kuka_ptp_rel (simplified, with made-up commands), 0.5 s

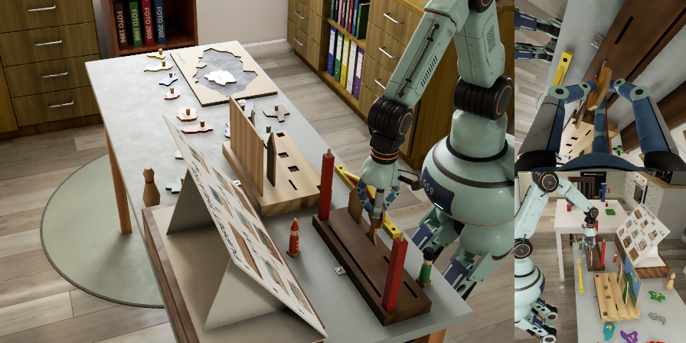R joints -26 17 111 -5 46 29, 389 190 985, 0 -1 -100, 100 0 0, 14, tips 0 -15 146, 13 8 146, -13 8 146. Torso joints 278. Base. Camera 1045 1132 1878, -29 -76 -58, -94 35 1

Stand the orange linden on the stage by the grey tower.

GRIP(3.3)
SET_thumb({thumb_x 0.0, thumb_y -0.7, thumb_z 0.3})
SET_index({index_x -3.6, index_y -2.4, index_z 0.6})
SET_middle({middle_x 5.7, middle_y -3.6, middle_z 0.5})
